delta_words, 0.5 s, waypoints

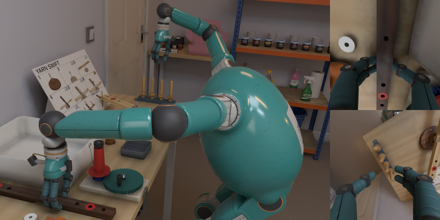R 2 380 1593, -1 100 0, -63 -1 -78, 42, tips 0 -30 145, 12 29 147, -12 29 147. L -265 599 751, 1 100 -1, 25 1 97, 28, tips 0 22 145, 12 -23 146, -12 -23 146. Base. Camera 617, 2 38 93, 100 -6 0

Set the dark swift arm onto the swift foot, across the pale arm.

R right 0 open 1t500500500i500500500m500500500 L right 1 up 58 away 5 tipaway 1 cw 1 tipleft 2 close 15t500474488i500522492m500522492
